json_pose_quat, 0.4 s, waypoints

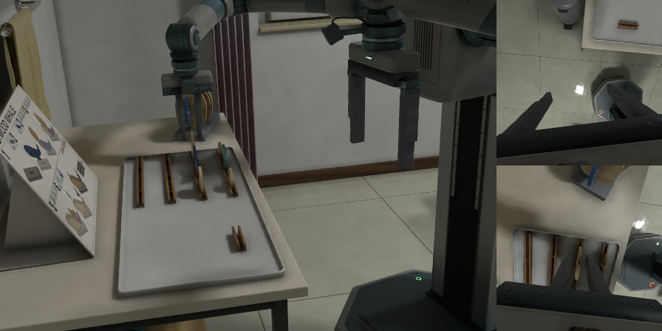R 570 -349 814, 0 0 -100, -97 24 0, 30. L 471 378 985, 0 0 -100, 0 -100 0, 128. Base. Camera 1045 1214 1353, -35 -86 -36, -92 39 -5
{"right": {"position": [0.570, -0.349, 0.814], "rotation": [0.002, 0.616, -0.788, 0.000], "gripper": 0.030}, "left": {"position": [0.471, 0.378, 0.985], "rotation": [0.000, -1.000, 0.000, 0.001], "gripper": 0.128}, "base": [0.000, 0.000, 0.000]}

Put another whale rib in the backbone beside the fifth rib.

{"right": {"rotation": [-0.002, 0.616, -0.788, -0.002], "gripper": 0.000}}
